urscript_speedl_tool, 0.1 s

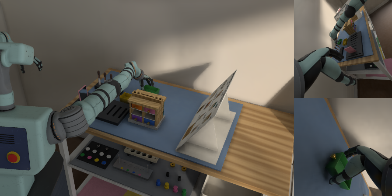R 21 991 1498, 30 94 -17, 49 0 87, 74, tips 13 -4 104, 18 82 105, 3 82 105. L -572 782 1340, 9 100 1, -98 9 -18, 69, tips 12 1 105, 18 -80 105, 3 -80 105. Base. Camera 1799, 1 58 82, 100 -2 0

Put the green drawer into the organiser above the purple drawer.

speedl(in_tool([0.000, 0.000, 0.000, 0.00, 0.00, 0.00]), a=5) # right
rq_move(25) # right
set_thumb([0.000, 0.019, 0.000]) # right
set_index([0.000, -0.015, 0.000]) # right
set_middle([0.000, -0.016, 0.000]) # right
speedl(in_tool([-0.002, 0.003, 0.001, 0.00, 0.00, 0.00]), a=5) # left
rq_move(38) # left
set_thumb([0.000, 0.000, 0.000]) # left
set_index([0.000, 0.000, 0.000]) # left
set_middle([0.000, 0.000, 0.000]) # left
set_base([0.000, 0.000, 0.00])
